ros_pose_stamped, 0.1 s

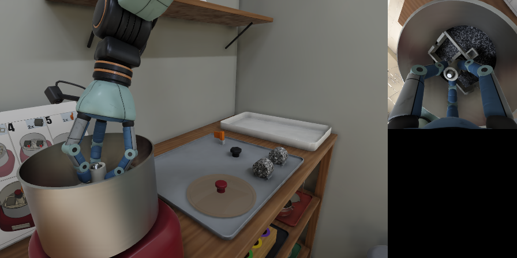R 474 88 205, -1 37 -93, 5 -93 -37, 24, tips 0 -18 146, 17 10 147, -19 12 146. Base. Camera 166 258 385, 52 -79 -33, -84 -54 -2
pose: {position: {x: 0.4737, y: 0.0884, z: 0.2052}, orientation: {x: -0.982, y: -0.025, z: -0.001, w: 0.188}}
gripper: {position: 0.0237}
thumb: {thumb_x: 0.0000, thumb_y: -0.0176, thumb_z: 0.1463}
index: {index_x: 0.0166, index_y: 0.0104, index_z: 0.1468}
middle: {middle_x: -0.0190, middle_y: 0.0118, middle_z: 0.1460}
base: {forward: 0.0000, left: 0.0000, turn_left: 0.000}

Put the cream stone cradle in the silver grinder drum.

pose: {position: {x: 0.4737, y: 0.0884, z: 0.1942}, orientation: {x: -0.982, y: -0.025, z: -0.002, w: 0.188}}
gripper: {position: 0.0092}
thumb: {thumb_x: 0.0000, thumb_y: -0.0112, thumb_z: 0.1435}
index: {index_x: 0.0038, index_y: 0.0050, index_z: 0.1408}
middle: {middle_x: -0.0073, middle_y: 0.0071, middle_z: 0.1409}
base: {forward: 0.0001, left: -0.0001, turn_left: 0.000}
